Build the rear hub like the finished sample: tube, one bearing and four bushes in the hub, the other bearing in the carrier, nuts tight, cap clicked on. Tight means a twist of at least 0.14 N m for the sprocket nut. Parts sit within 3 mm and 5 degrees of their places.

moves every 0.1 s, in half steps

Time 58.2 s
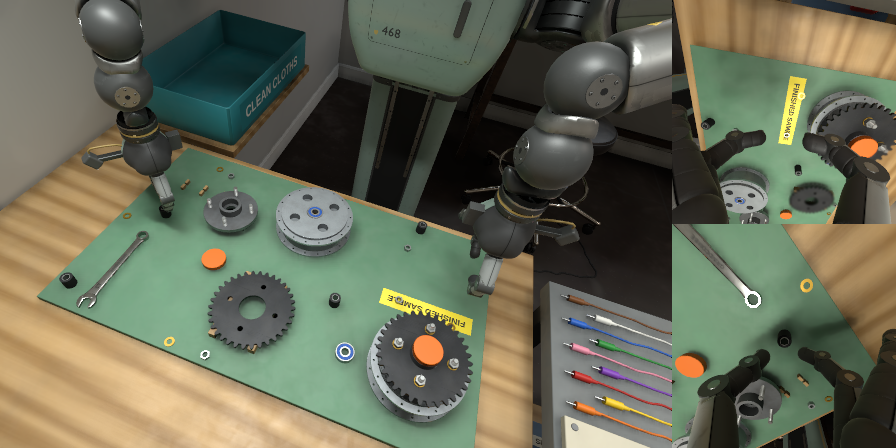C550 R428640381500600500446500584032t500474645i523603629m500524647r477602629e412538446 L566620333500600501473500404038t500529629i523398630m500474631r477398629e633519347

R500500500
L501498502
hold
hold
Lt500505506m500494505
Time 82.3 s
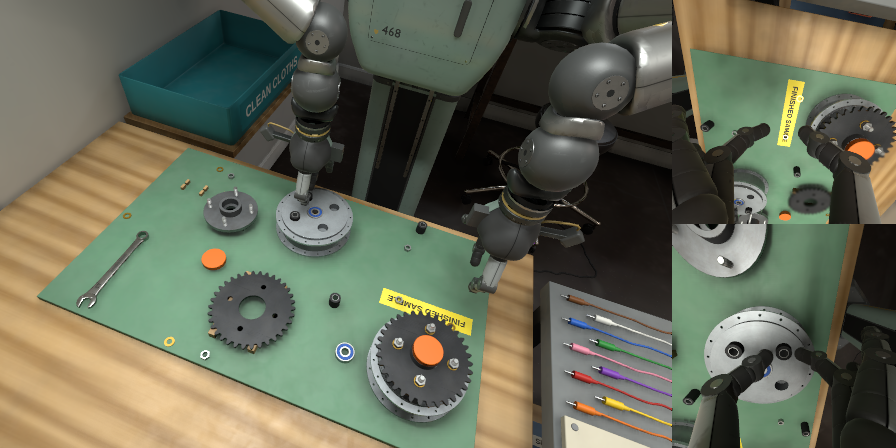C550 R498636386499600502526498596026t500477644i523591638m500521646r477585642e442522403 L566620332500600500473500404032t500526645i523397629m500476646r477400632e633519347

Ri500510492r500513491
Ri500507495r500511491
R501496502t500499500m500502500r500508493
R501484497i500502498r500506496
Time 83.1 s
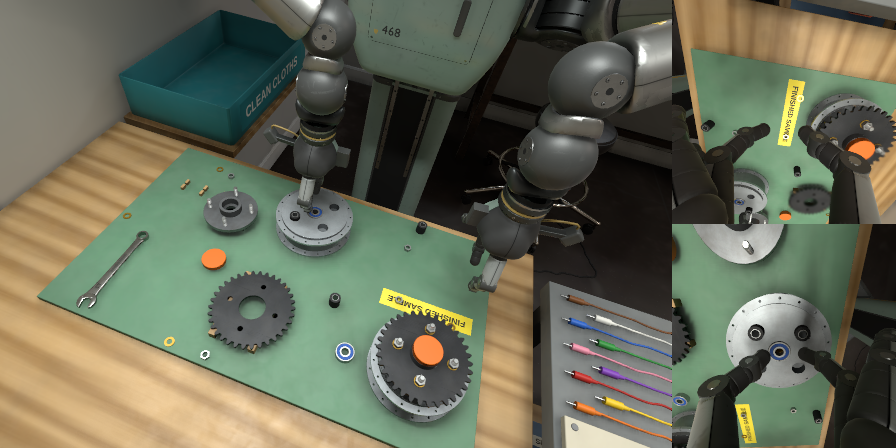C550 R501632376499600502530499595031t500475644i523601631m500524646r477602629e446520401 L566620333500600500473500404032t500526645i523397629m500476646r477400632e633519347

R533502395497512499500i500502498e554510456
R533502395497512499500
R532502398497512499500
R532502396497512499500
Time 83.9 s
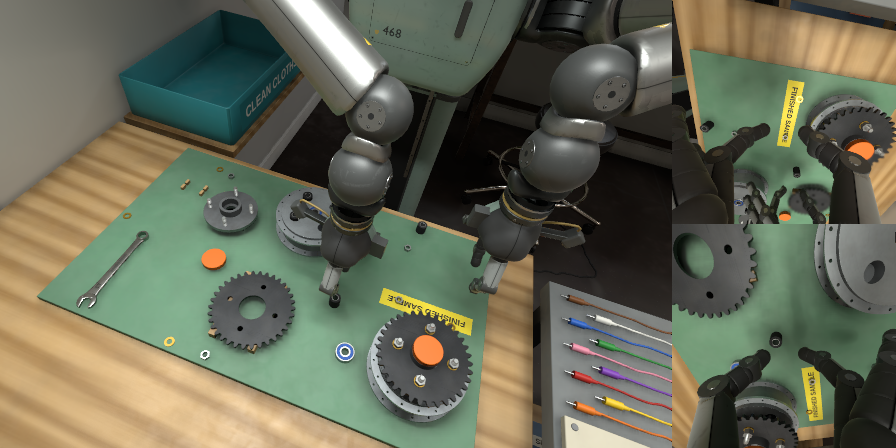C550 R513636335500600501545499589031t500475644i523603629m500524646r477602629e469529384 L567620332500600500473500404032t500526645i523397629m500476646r477400632e633519347

R501528493
R498516501498500501500
R499506503
hold
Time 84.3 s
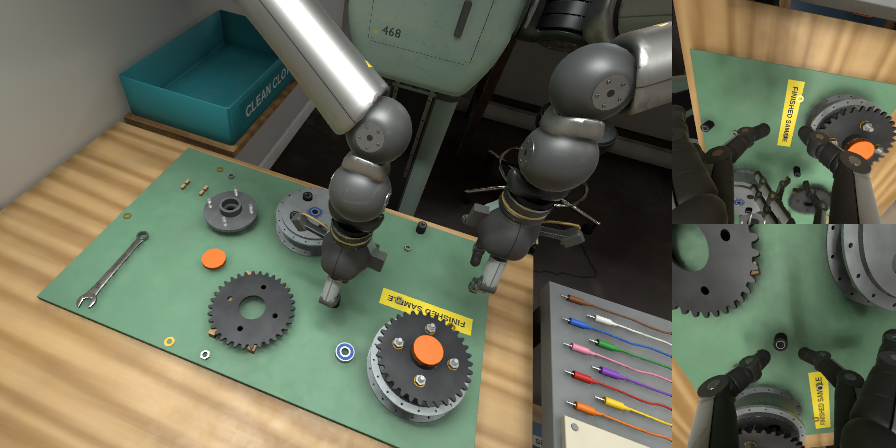C550 R513640333500600500546500589031t500475644i523603629m500524646r477602629e470532383 L566620332500600500473500404032t500526645i523397629m500476646r477400632e633519347

hold
hold
R496510500
R493524499m500499500
R496530500t500504500m500496500
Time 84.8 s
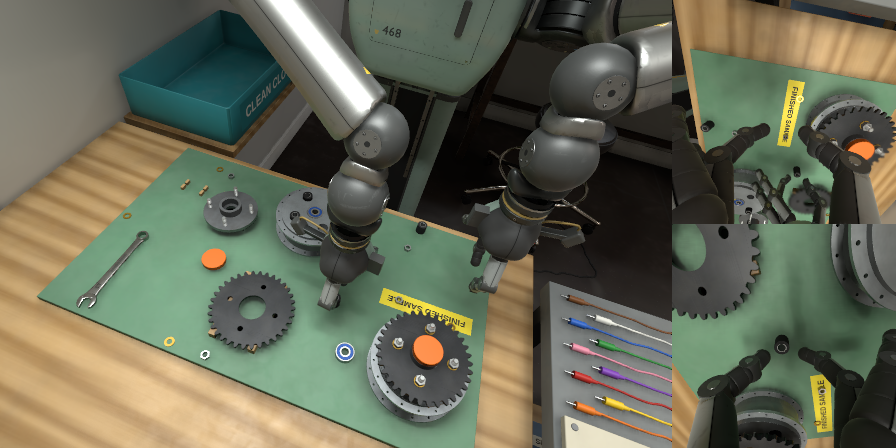C550 R512643333500600500546500589031t500475644i523603629m500524646r477602629e470534382 L566620332500600500473500404032t500526645i523397629m500476646r477400632e633519347

R498528501e506516495
R499518503m500496500e507508497
R499504503t500504500m500496500
Rm500496500
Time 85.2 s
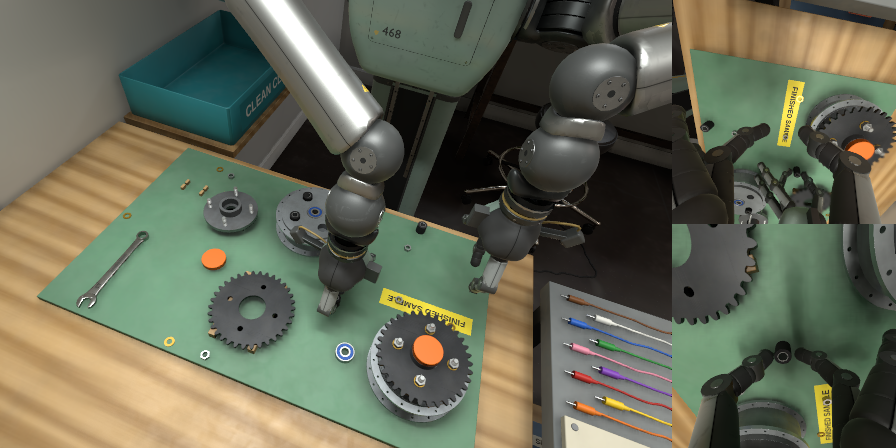C550 R512647333500600500546500589023t500479644i523603629m500519646r477602629e471536382 L566620332500600500473500404032t500526645i523397629m500476646r477400632e633519347

Rt500503500m500496500
Rt500503500m500496500
Rt500503500m500496500
Ri500499501m500495498
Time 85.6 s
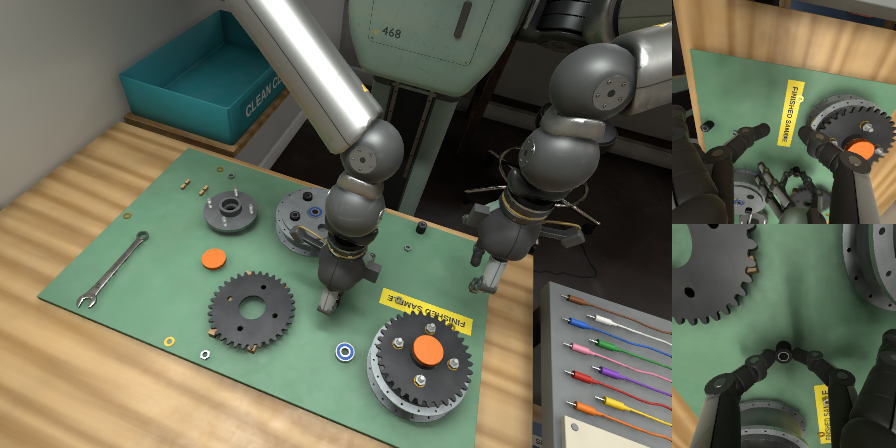C550 R512647333500600500546500589017t500482645i523603629m500516647r477602629e471536382 L566620332500600500473500404032t500526645i523397629m500476646r477400632e633519347

Rt500508497i500495504m500486494r500495504
Rt500514494i500494505m500478489r500494505
Rt500516493i500494505m500477489r500494505
Rt500516493i500494505m500477489r500494505
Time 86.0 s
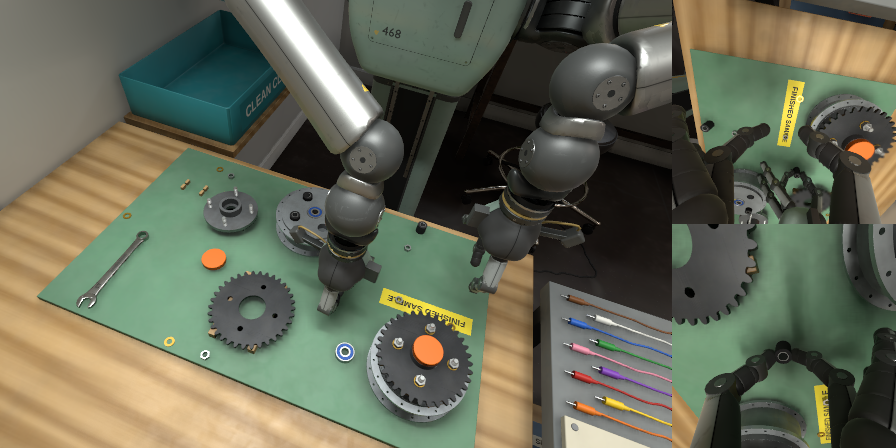C550 R512647333500600500546500589014t500483644i523597634m500514645r477597634e471536382 L566620332500600500473500404032t500526645i523397629m500476646r477400632e633519347

Ri500494505m500476489r500494505
Ri500493505r500493505
Rt500516493i500493504m500475488r500493504
R499496503t500517493r500496503
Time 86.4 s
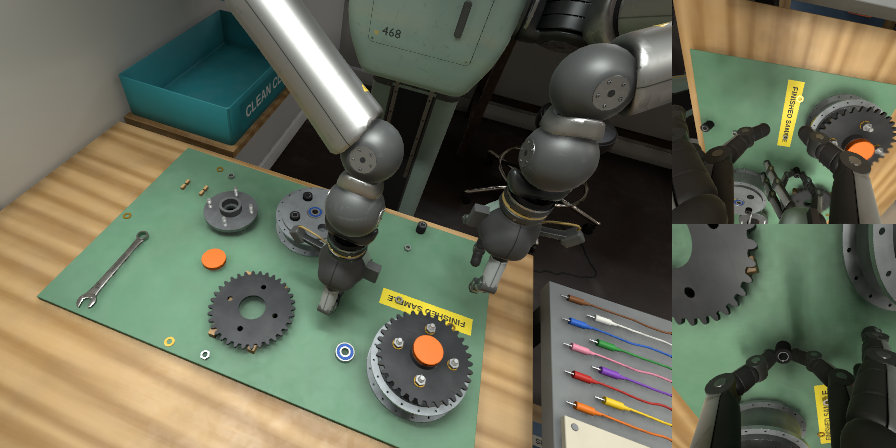C550 R512647333500600500546500589013t500483644i523588640m500514645r477588640e471536382 L566620332500600500473500404032t500526645i523397629m500476646r477400632e633519347

R499482503i500495503r500495503
R498464505i500493504
R497444517502500504500i500493504r500499501
R495434536503498507500i500496502r500499501
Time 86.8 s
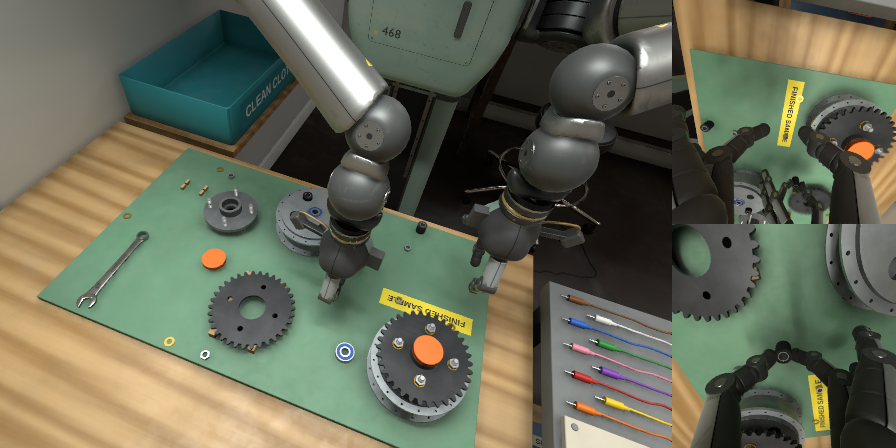C550 R512638335498600501545500589013t500483644i523581644m500514645r477586642e470531383 L566620332500600500473500404032t500526645i523397629m500476646r477400632e633519347

R490442563509496514500i500497501r500499500
R487460587514494520500r500502498
R485480598516494523500i500498501
R485490601518494523500e523476502
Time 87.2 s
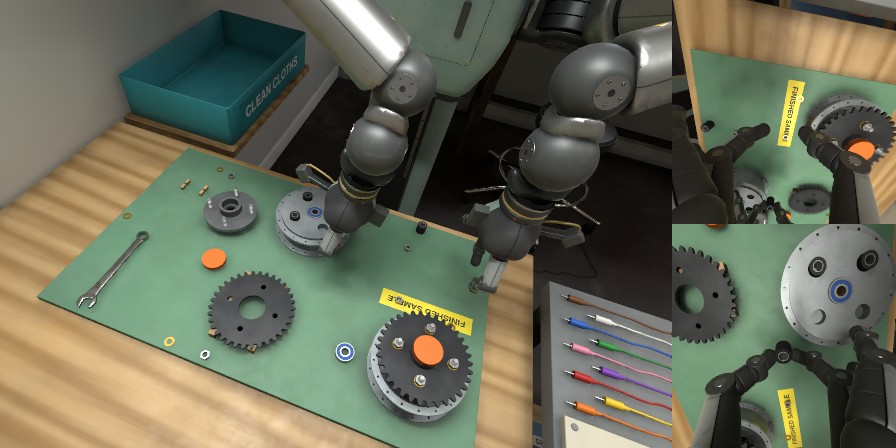C550 R509631354483598510542498591013t500483644i523579645m500514645r477583644e471522386 L566620332500600500473500404032t500526645i523397629m500476646r477400632e633519347

R485496587516494519500
R489500568511496514500
R493508541507498510500
R497514517
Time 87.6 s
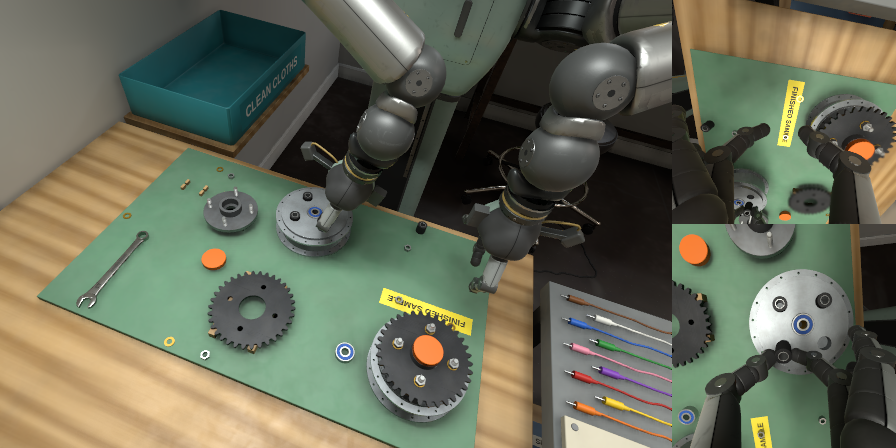C550 R507632366474595516540495592013t500483644i523578645m500514645r477583644e475520386 L566620332500600500473500404032t500526645i523397629m500476646r477400632e633519347

hold
R499504503
hold
hold
hold
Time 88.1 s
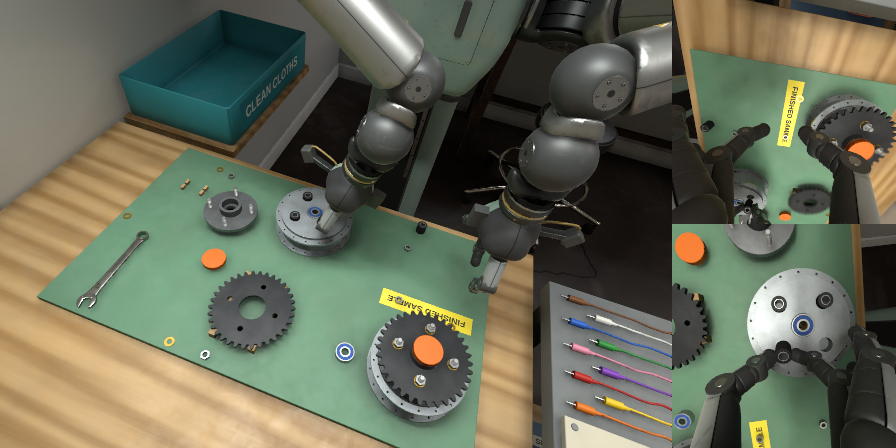C550 R507633366474595517540495592013t500483644i523578645m500514645r477583644e475521385 L566620332500600500473500404032t500526645i523397629m500476646r477400632e633519347

R499498503
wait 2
R501502502503500501500
R502506499
R502508499501500502500
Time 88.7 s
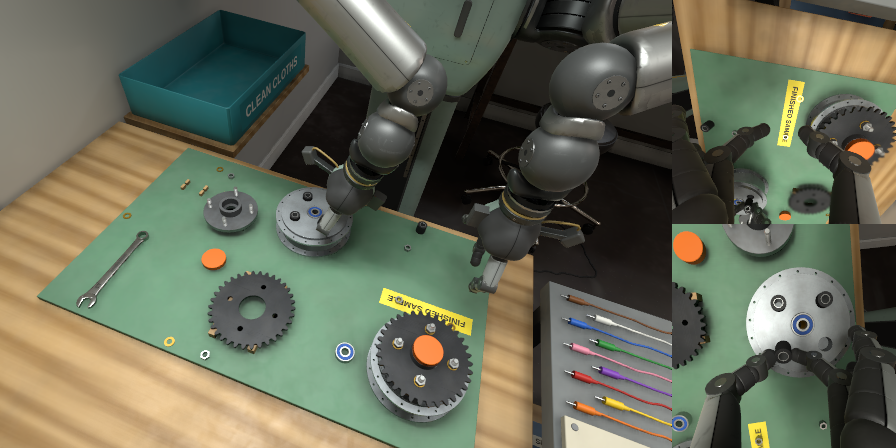C550 R507633366473595518540494592013t500483644i523578645m500514645r477583644e476522385 L566620332500600500473500404032t500526645i523397629m500476646r477400632e633519347

R503506501
R501506502
R501504502
R501502502
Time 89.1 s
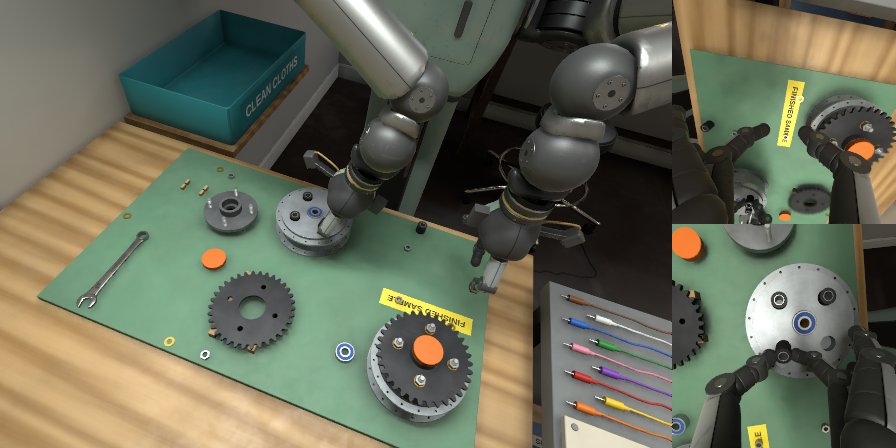C550 R508635365473594518540494592013t500483644i523578645m500514645r477583644e477523384 L566620332500600500473500404032t500526645i523397629m500476646r477400632e633519347

R503502501
R501502502497500495500
R497500504492500488500
R494500505488500479500
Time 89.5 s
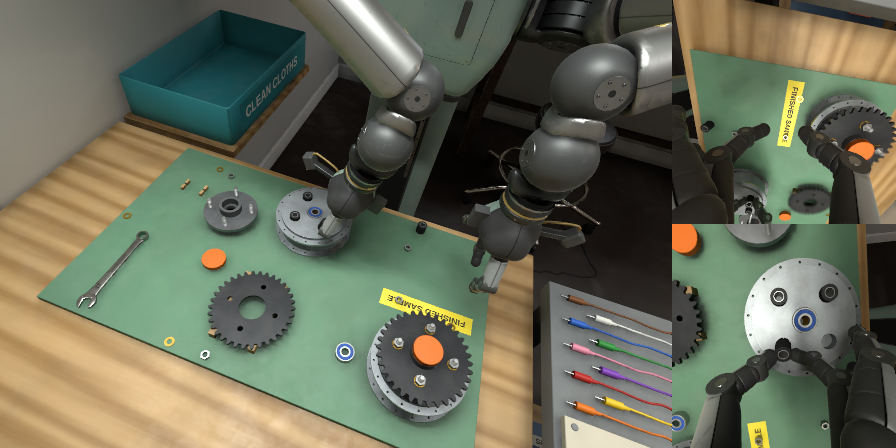C550 R508635365476596516540495592012t500484644i523578645m500514645r477583644e474523385 L567620332500600500473500404032t500526645i523397629m500476646r477400632e633519347

R490498507482500473500
R489498510481500469500
R491498509481500469500
R492502506485500474500
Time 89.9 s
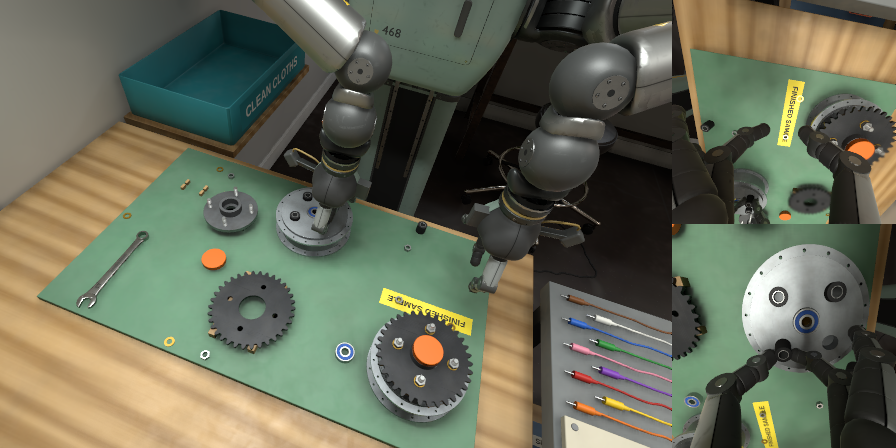C550 R507635366497600502539499592012t500484644i523578645m500514645r477583644e454524393 L566620332500600500473500404032t500526645i523397629m500476646r477400632e633519347

R492502506489500483500
R495504504498500496500
R497504504505500506500
R499504503507500510500e530492483
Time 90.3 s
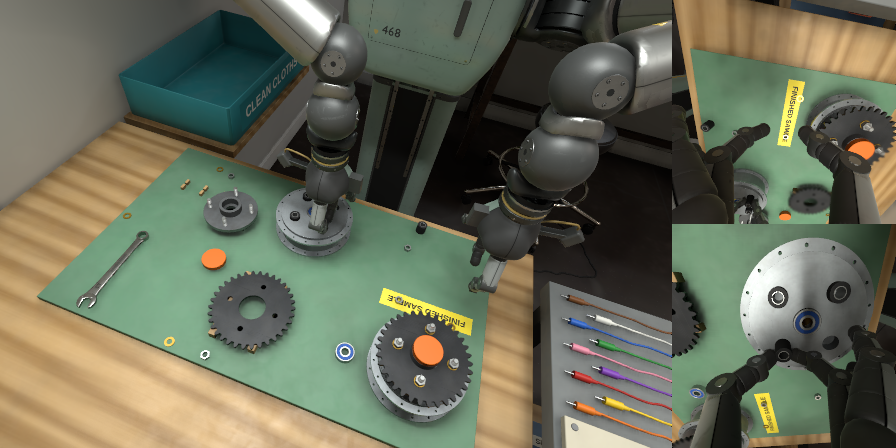C550 R507635366503600499539500592012t500484644i523578645m500514645r477583644e449525396 L566620332500600500473500404032t500526645i523397629m500476646r477400632e633519347

R497504504504500509500
R497504504503500505500
hold
hold
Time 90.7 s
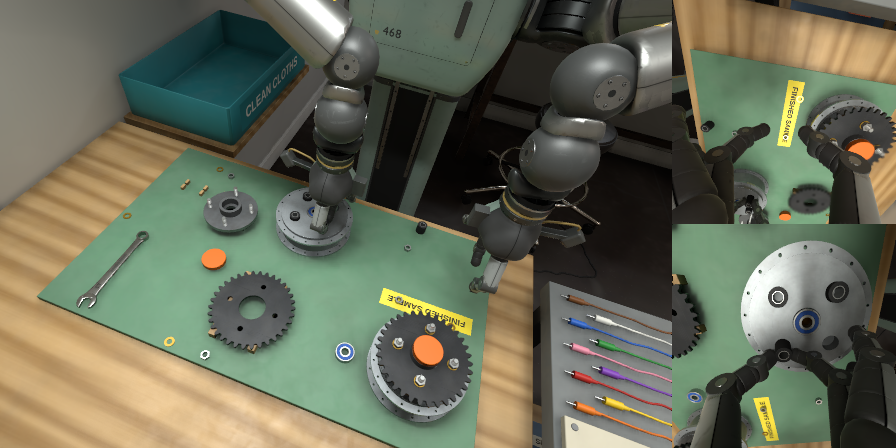C550 R507635366499600501539500592012t500484644i523578645m500514645r477583644e453524394 L566620332500600500473500404032t500526645i523397629m500476646r477400632e633519347

hold
hold
R495498504
R495492503504500503500
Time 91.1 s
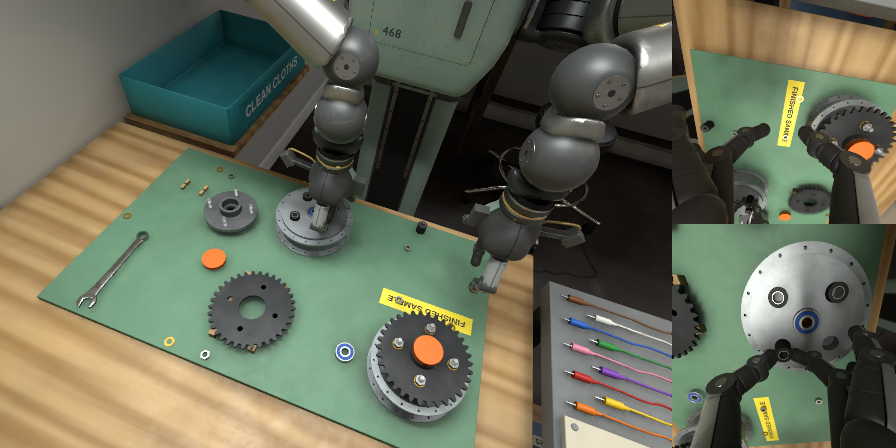C550 R507635366499600501539500592012t500484644i523578645m500514645r477583644e452524394 L566620332500600500473500404032t500526645i523397629m500476646r477400632e633519347

R498490501511500508500
R504490498516500514500
R507492497518500518500
R507494497519500520500
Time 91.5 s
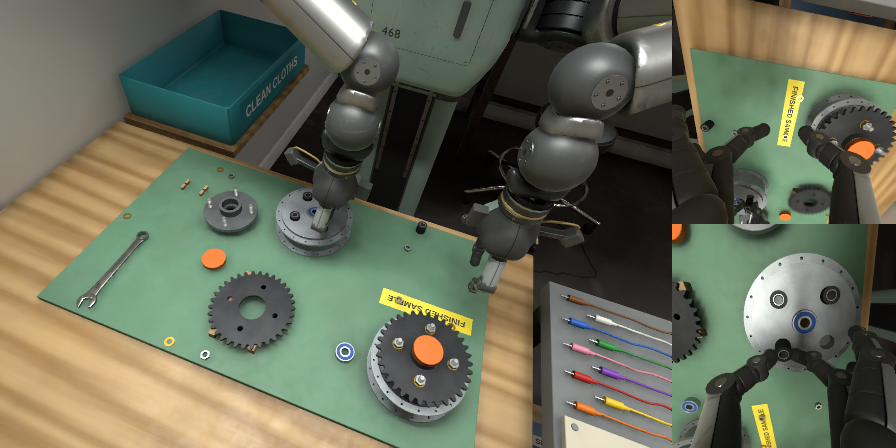C550 R507634366490599511539494592012t500484644i523578645m500514645r477583644e461522390 L566620332500600500473500404032t500526645i523397629m500476646r477400632e633519347

R504496500517500516500
R504496500512500512500
hold
hold
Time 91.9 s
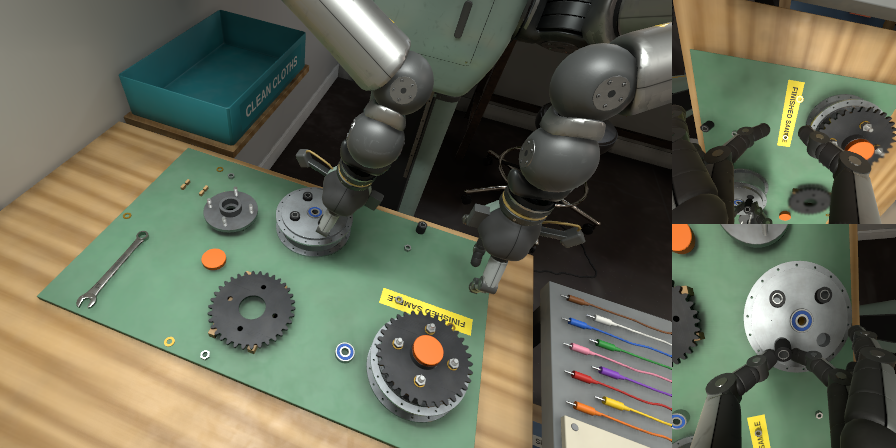C550 R508633365481596521540488591012t500484644i523578645m500514645r477583644e471523386 L566620332500600500473500404032t500526645i523397629m500476646r477400632e633519347

R496500502500500500500
hold
R499498503
hold
hold
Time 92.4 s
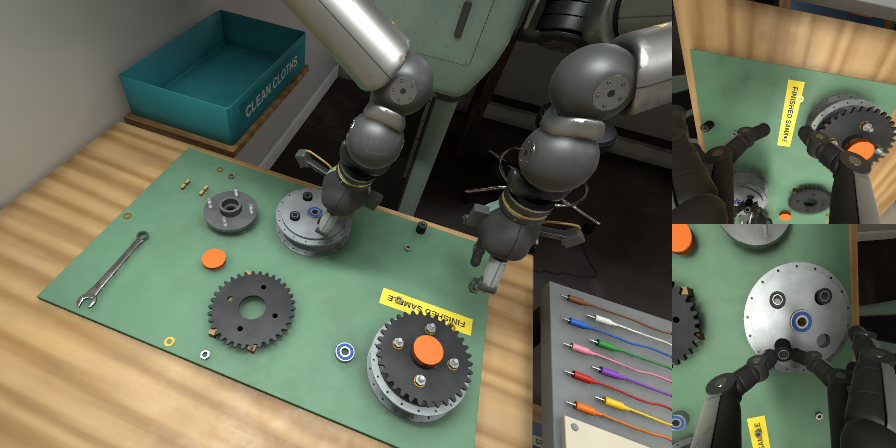C550 R508633365481596521540488591012t500484644i523578645m500514645r477583644e471523386 L566620332500600500473500404032t500526645i523397629m500476646r477400632e633519347

hold
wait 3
R501504502500500504500
R503508501499500507500
R504510503498500505500
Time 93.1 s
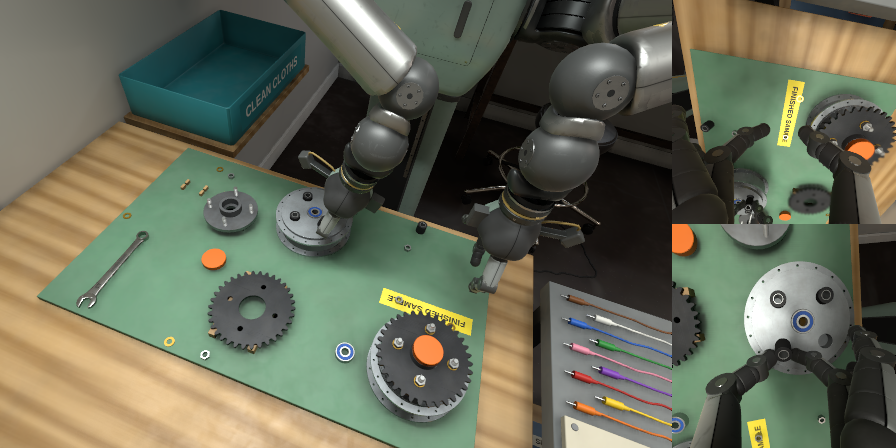C550 R508634365478595520540490591012t500484644i523578645m500514645r477583644e473523385 L566620332500600500473500404032t500526645i523397629m500476646r477400632e633519347

R502508504
R499506503
R501504502
R503502501
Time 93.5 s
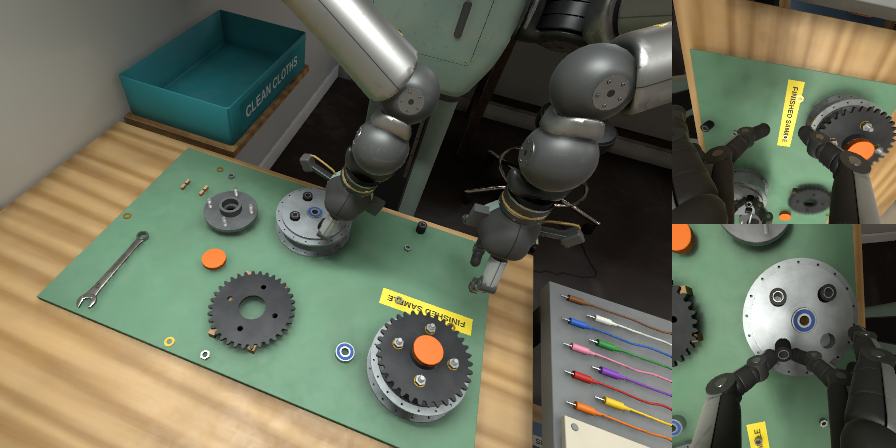C550 R508636365478595520540490591012t500484644i523578645m500514645r477583644e474524384 L566620332500600500473500404032t500526645i523397629m500476646r477400632e633519347

R503502501499500498500
R501500502495500494500
R497500504492500488500
R494500505488500479500
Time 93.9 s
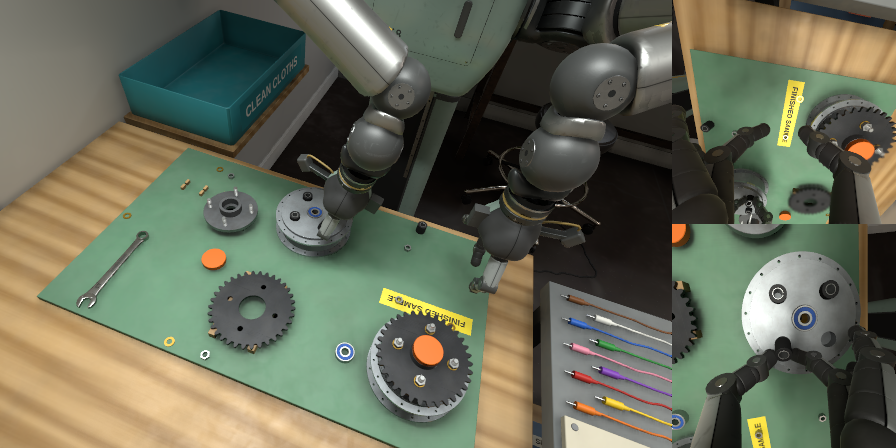C550 R509636365484597516540491591010t500485643i523578645m500512645r477583644e471524385 L566620332500600500473500404032t500526645i523397629m500476646r477400632e633519347

R492498506482500473500
R490498507482500471500t500512495i500499500m500484492e407502543
R491498509481500469500e408506549
R493498508486500476500t500494504i500525484m500509506r500520485
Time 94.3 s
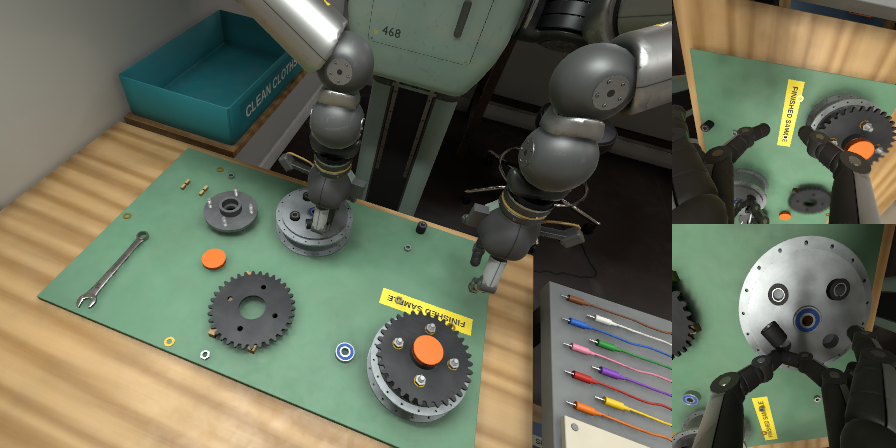C550 R507636366505600503538496592000t500490642i523578645m500503642r477584643e452525394 L566620332500600500473500404032t500526645i523397629m500476646r477400632e633519347

Rt500497503m500505505
Rt500499503m500503504
Rt500502501m500498501r500508493
R501496502t500504500m500496500
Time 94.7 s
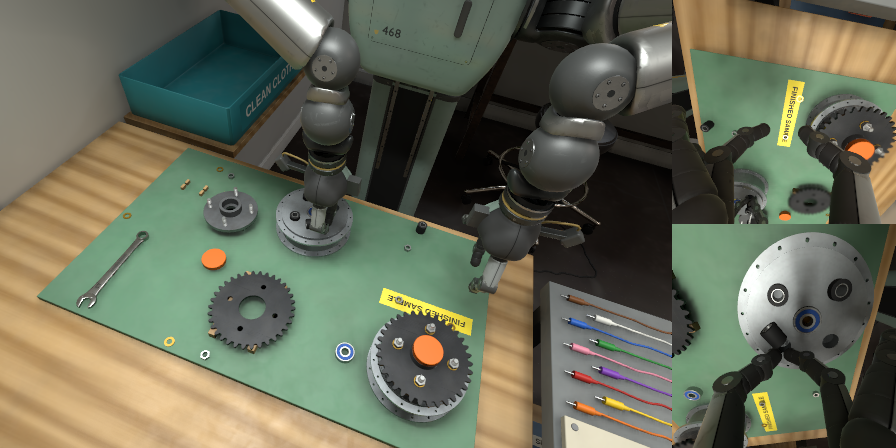C550 R507636366507600502538496592000t500489645i523602630m500507647r477600632e447526397 L566620332500600500473500404032t500526645i523397629m500476646r477400632e633519347

R499484503t500505500
R499472503500502500500t500505500
R497470504501512497500t500505498i500499500m500491496r500502498
R496474502504522494500t500503498i500497503m500493497r500501499
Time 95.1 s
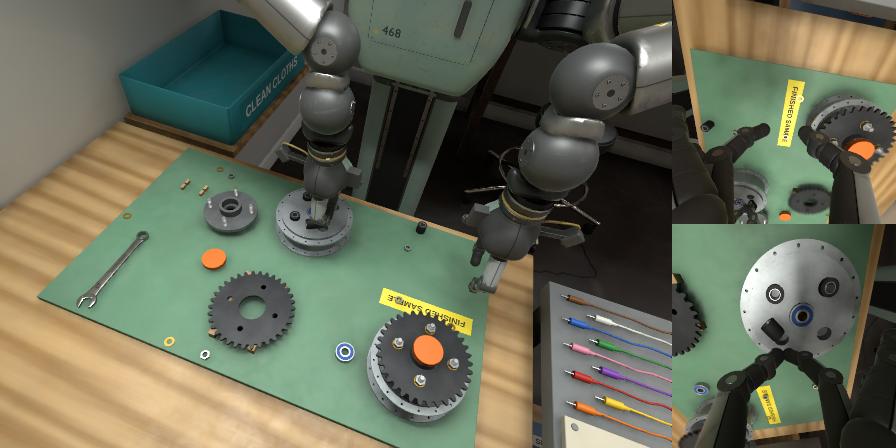C550 R507631366509600502543495590000t500492645i523601630m500505647r477599632e446523399 L566620332500600500473500404032t500526645i523397629m500476646r477400632e633519347

R496482500505530491500t500497499i500498502m500500498r500502498
R494488501505536491500t500489500i500501500m500511500r500504496
R492492502508542489500t500483500i500502498m500519500r500504496
R492494502512550488500m500518501r500503498e469518519
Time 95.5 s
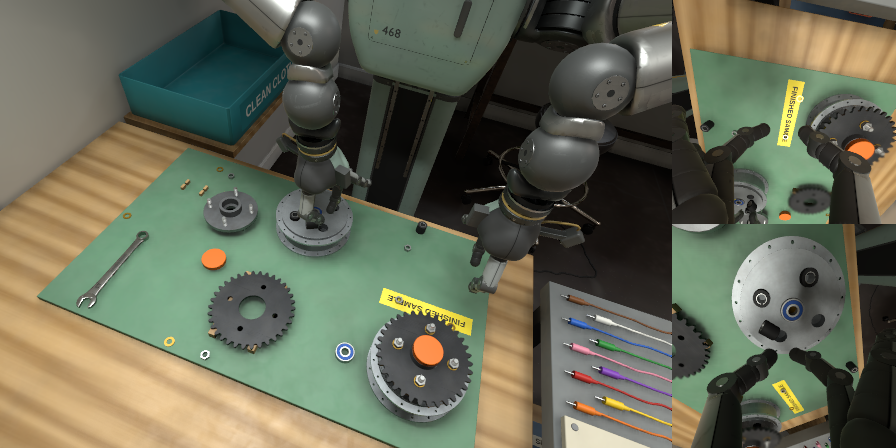C550 R506628366517598503567486573019t500480645i523601631m500517646r477599633e440526403 L566620332500600500473500404032t500526645i523397629m500476646r477400632e633519347

R494494501514556487500e468520522
R492494502516558488500m500505500r500504496
R492496502518560487500i500503497
R492496502518558487500r500502498
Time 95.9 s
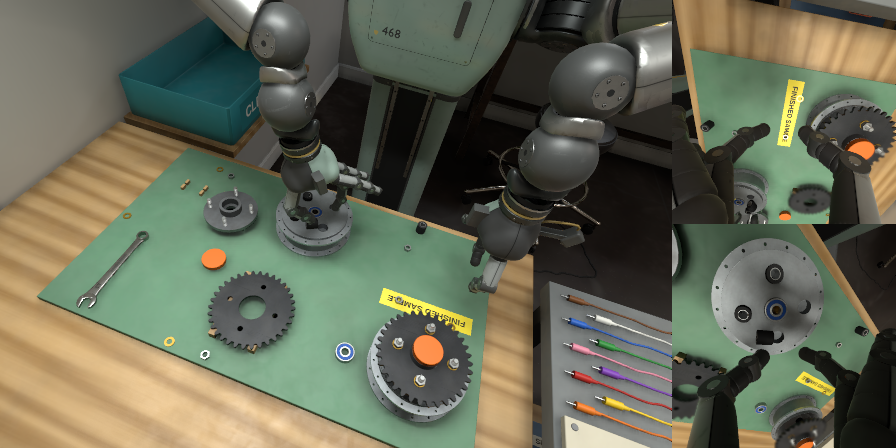C550 R504628366529596505589471536033t500474645i523601631m500525647r477602629e433531408 L566620332500600500473500404032t500526645i523397629m500476646r477400632e633519347

R492496502521556488500
R492498502523556489500e476526519
R492498502525556488500e478522519
R492496502527556487500
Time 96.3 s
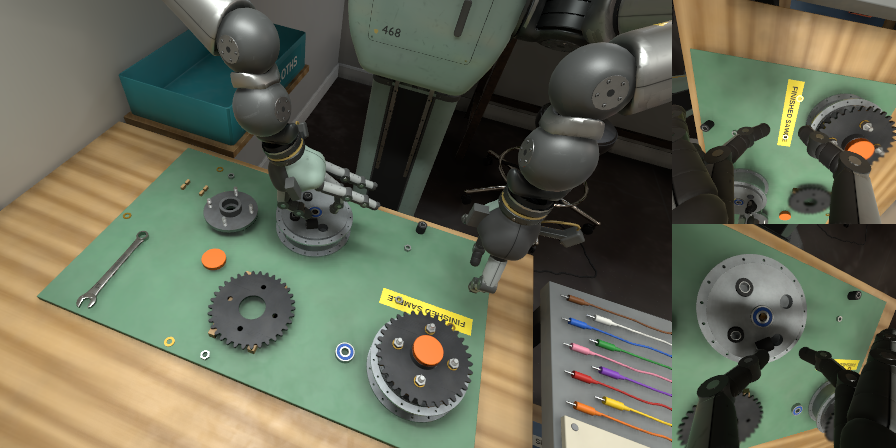C550 R503627366540591507591461490034t500474645i523601631m500525647r477603629e427536413 L566620332500600500473500404032t500526645i523397629m500476646r477400632e633519347

R492496502528554489500
R492496502530554488500
R494498501531552490500
R494498501533552491500
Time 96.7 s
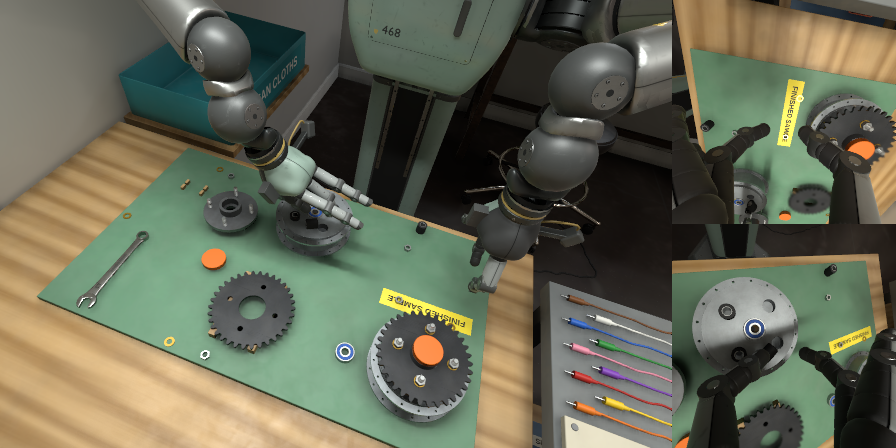C550 R501627366551586509575461447034t500474645i523601631m500525647r477603629e423542418 L566620332500600500473500404032t500526645i523397629m500476646r477400632e633519347

R494496501535550490500
R492498502535548490500e487520515
R492498502538548491500e493520512
R495500503538546491500e490522512
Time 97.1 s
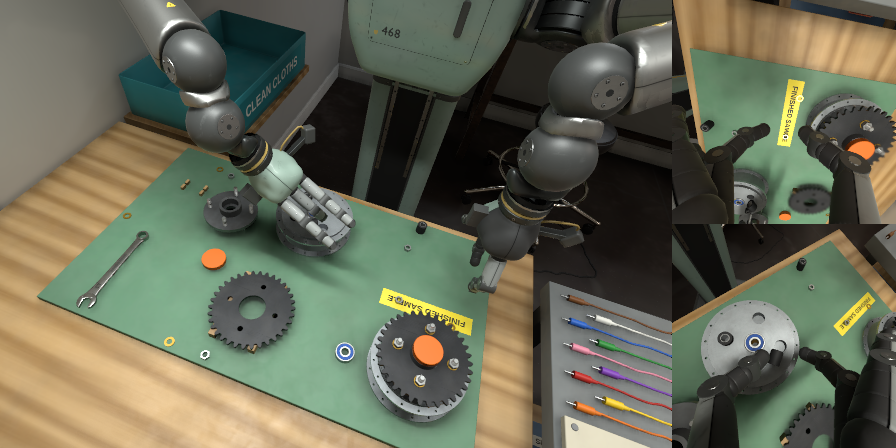C550 R500626366561578511546476415034t500474645i523601631m500525647r477603629e420547421 L566620332500600500473500404032t500526645i523397629m500476646r477400632e633519347

R494500501536542491500
R494500501534536492500
R496504502530532494500
R496508502524524495500
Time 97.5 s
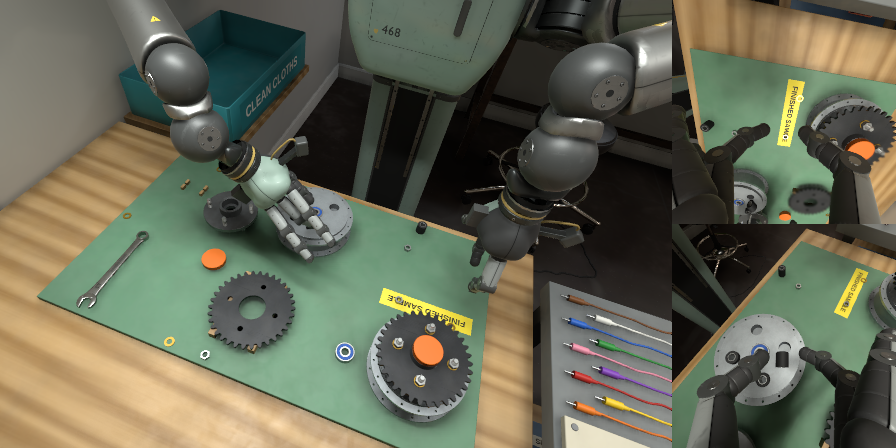C550 R498627366568572512521496402034t500474645i523601631m500525647r477603629e418552424 L566620332500600500473500404032t500526645i523397629m500476646r477400632e633519347

R498516501514514497500
R501520502
R502514504
R501504502
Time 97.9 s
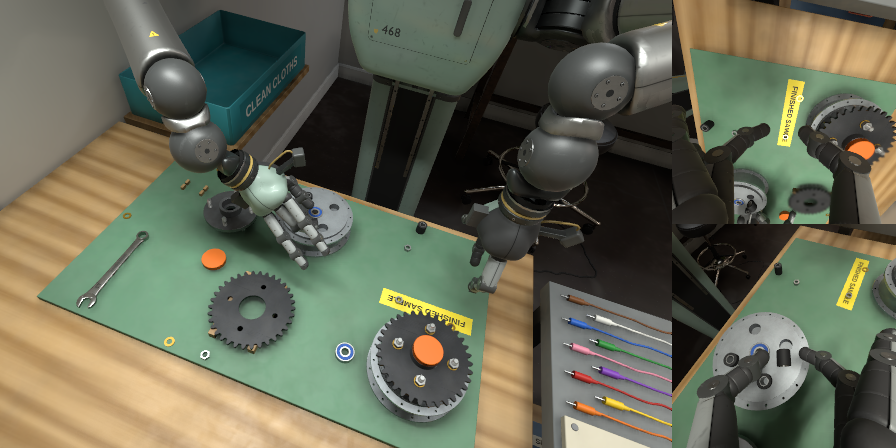C550 R498631366569571513517500402034t500474645i523601631m500525647r477603629e418555423 L566620332500600500473500404032t500526645i523397629m500476646r477400632e633519347

hold
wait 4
R503498501
hold
R503498501
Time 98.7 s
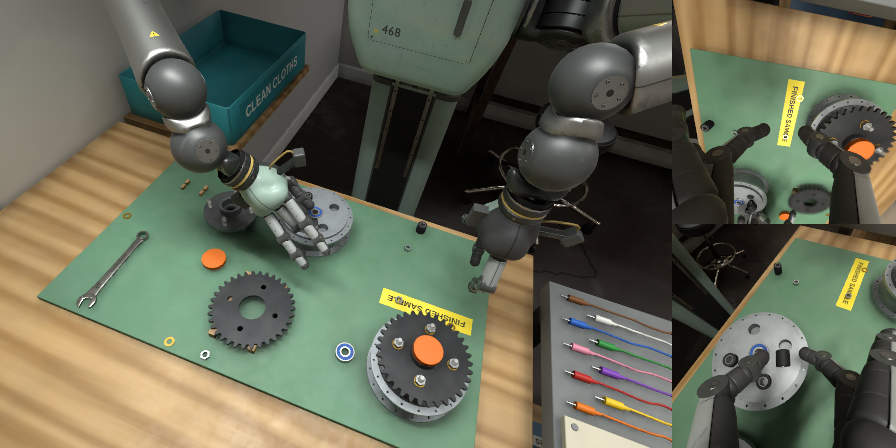C550 R498630366569571512517500402034t500474645i523601631m500525647r477603629e419555423 L566620332500600500473500404032t500526645i523397629m500476646r477400632e633519347

hold
hold
R502508504
R500516504
R500520504
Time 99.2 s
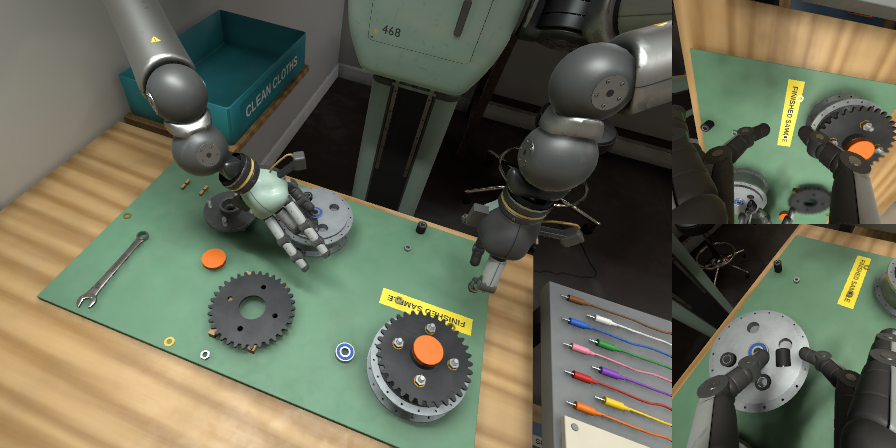C550 R498633366569571512517500402034t500474645i523601631m500525647r477603629e419556423 L566620332500600500473500404032t500526645i523397629m500476646r477400632e633519347

R501520502
R501520502
R501516502
hold
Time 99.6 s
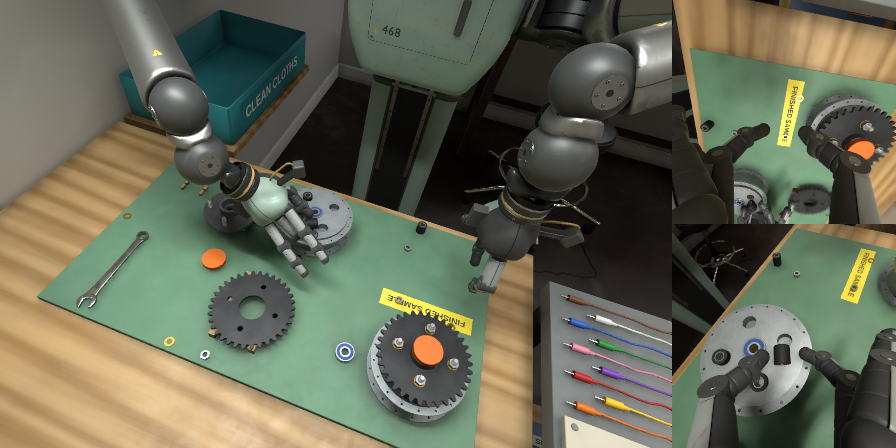C550 R498637366569571512517500402033t500474645i523601631m500525647r477603629e419558422 L566620332500600500473500404032t500526645i523397629m500476646r477400632e633519347

R502502504
Rt500501500i500502498m500498500
Rt500504500m500495500
R501500502
Rt500504500m500495500
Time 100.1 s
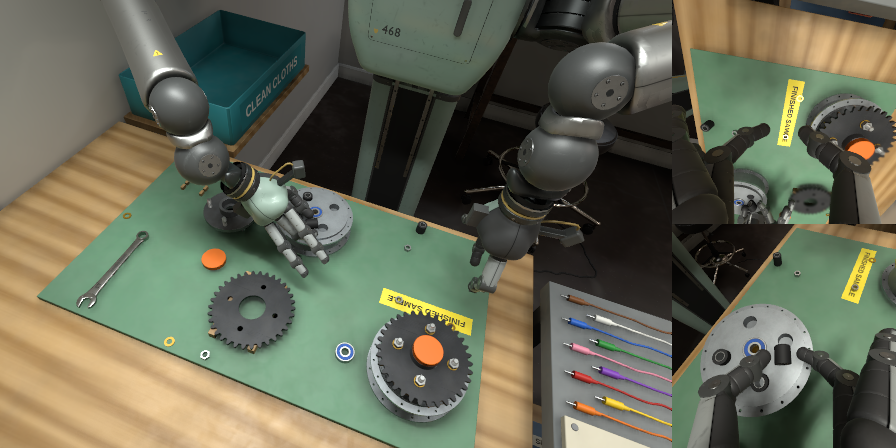C550 R498637366569571513517500402028t500476645i523600632m500521647r477603629e419558422 L566620332500600500473500404032t500526645i523397629m500476646r477400632e633519347

Rt500504500m500495500
Rt500504500m500495500
Rt500504500m500495500
Rt500504500m500495500
